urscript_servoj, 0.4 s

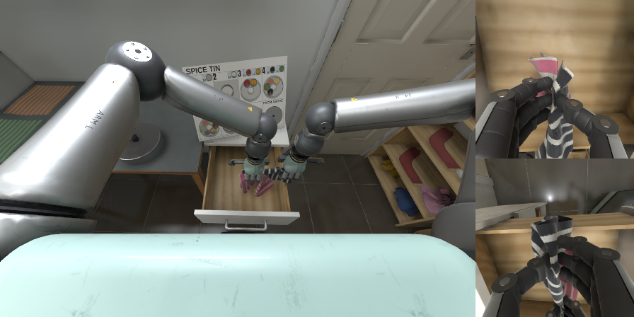R joints 101 43 -120 127 -66 -14 -9, 426 -200 786, 12 0 -99, -99 2 -12, 0, tips 0 -9 144, 23 12 147, 0 9 146, -23 12 147. L joints 97 -4 -117 99 -63 -3 10, 431 -61 757, 10 1 -99, 99 -3 10, 1, tips 0 9 144, 23 -11 147, 0 -9 146, -23 -11 146. Torso joints 658. Base. Head 0 58. Camera 124 -2 1370, 53 0 -85, 0 -100 0
servoj([1.7598, 0.7527, -2.0950, 2.2115, -1.1495, -0.2423, -0.1522]) # right
rq_move(255) # right
set_thumb([0.000, -0.009, 0.144]) # right
set_index([0.023, 0.012, 0.147]) # right
set_middle([0.000, 0.009, 0.146]) # right
set_ring([-0.023, 0.012, 0.147]) # right
servoj([1.6935, -0.0624, -2.0487, 1.7358, -1.1005, -0.0573, 0.1828]) # left
rq_move(254) # left
set_thumb([0.000, 0.009, 0.144]) # left
set_index([0.023, -0.011, 0.147]) # left
set_middle([0.000, -0.009, 0.146]) # left
set_ring([-0.023, -0.011, 0.146]) # left
set_torso([0.658])
set_base([0.000, 0.000, 0.0000])
set_head([0.0002, 1.0121])

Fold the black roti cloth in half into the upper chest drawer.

servoj([1.6928, 0.6745, -2.1071, 2.1960, -1.1216, -0.3121, -0.0955]) # right
set_thumb([0.000, -0.006, 0.143]) # right
set_index([0.023, 0.011, 0.147]) # right
set_middle([0.000, 0.002, 0.144]) # right
set_ring([-0.023, 0.011, 0.147]) # right
servoj([1.6587, -0.0200, -2.0905, 1.7987, -1.0751, -0.1356, 0.1941]) # left
rq_move(255) # left
set_thumb([0.000, 0.007, 0.143]) # left
set_index([0.023, -0.012, 0.147]) # left
set_middle([0.000, -0.002, 0.143]) # left
set_torso([0.659])
set_head([0.0020, 1.0116])
